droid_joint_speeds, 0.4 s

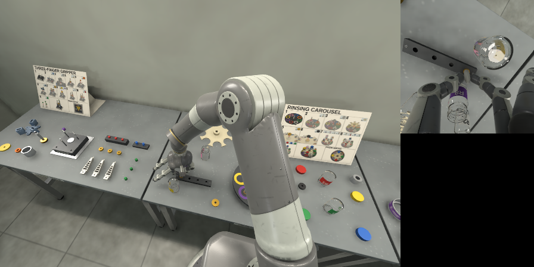R joints -30 41 18 108 -26 37 -65, 422 385 60, -2 5 -100, -41 91 6, 12, tips 0 -19 176, 30 124 157, 0 16 178, -30 125 157. Torso joints 747. Base. Camera 17 177 855, 64 17 -75, 25 -97 0

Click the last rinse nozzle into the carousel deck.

[0.30, -0.38, 0.03, 0.24, 0.15, 0.14, -0.03, 1.00, 0.000, 0.027, -0.013, 0.000, -0.012, 0.012, 0.000, -0.046, -0.023, 0.000, -0.014, 0.012, 0.000, 0.000, 0.000, 0.000]
